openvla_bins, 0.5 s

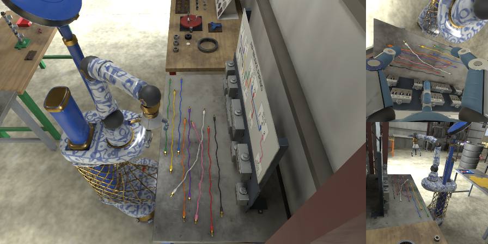R -134 41 1041, -9 51 86, 18 -84 52, 110, tips 0 -65 147, 53 31 147, -53 31 147. Base. Camera 1305, -3 -59 -81

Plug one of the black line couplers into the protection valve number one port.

180 114 207 135 143 159 129 128 139 128 116 120 123 140 121 123 128 128 128
